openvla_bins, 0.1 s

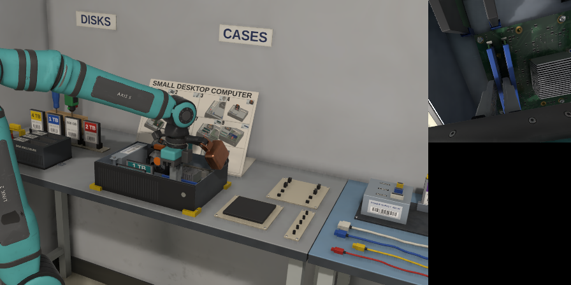R -116 122 1433, -6 94 33, 43 -27 86, 13. Base. Camera 1430, 5 -94 -32

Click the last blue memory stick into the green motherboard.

129 115 124 128 128 128 29 128 128 128
